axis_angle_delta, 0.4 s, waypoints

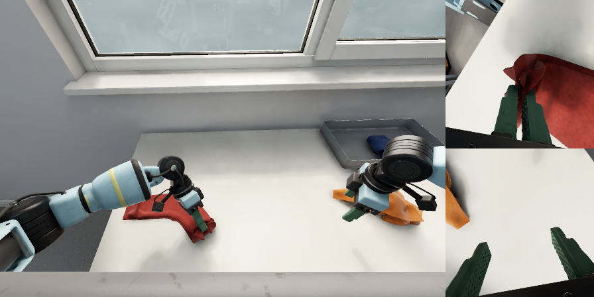R 372 -356 902, 0 0 -100, -87 49 0, 70. L 346 64 809, -56 -43 -71, 55 45 -70, 7. Base. Head 0 48. Camera 156 0 1379, 67 0 -74, 0 -100 0

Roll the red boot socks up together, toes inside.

right position: 0.0 0.0 0.0; rotation: 0.32 0.12 0.94 0.1
left position: 1.3 1.1 -1.1; rotation: -0.63 0.77 0.05 6.8; gripper: 0.8
base: 0.0 0.0 0.0
head: 0.0 -0.1
